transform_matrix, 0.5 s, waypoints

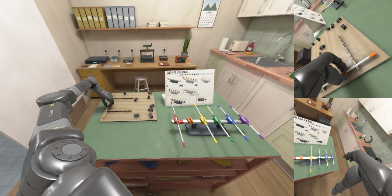R 444 -130 520, 0 0 -100, 100 0 0, 96, tips 15 -12 123, 21 106 124, 4 106 125, -13 107 122, -28 104 102. L 341 675 32, -8 11 -99, -63 76 14, 6, tips 15 -35 125, 24 -56 126, 7 -57 126, -10 -40 64, -21 -39 58. Base. Head 38 36. Camera 73 57 557, 62 50 -61, 62 -79 -2
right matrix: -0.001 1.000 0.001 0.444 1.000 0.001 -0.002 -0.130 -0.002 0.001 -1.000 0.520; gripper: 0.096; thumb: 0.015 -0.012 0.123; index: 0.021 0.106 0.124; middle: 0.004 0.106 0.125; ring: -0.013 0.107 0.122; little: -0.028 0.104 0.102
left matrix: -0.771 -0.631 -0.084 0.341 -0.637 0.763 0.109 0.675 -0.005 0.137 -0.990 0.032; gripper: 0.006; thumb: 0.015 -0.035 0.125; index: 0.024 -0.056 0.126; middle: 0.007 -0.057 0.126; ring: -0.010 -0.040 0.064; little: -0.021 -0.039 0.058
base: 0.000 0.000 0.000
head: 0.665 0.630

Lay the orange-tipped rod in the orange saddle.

right matrix: -0.001 1.000 0.002 0.444 1.000 0.001 -0.001 -0.129 -0.001 0.002 -1.000 0.520
left matrix: -0.772 -0.629 -0.094 0.342 -0.636 0.766 0.091 0.674 0.015 0.130 -0.991 0.074; gripper: 0.000; thumb: 0.017 -0.053 0.118; index: 0.022 -0.047 0.122; middle: 0.006 -0.047 0.122; ring: -0.009 -0.040 0.059; little: -0.020 -0.039 0.054
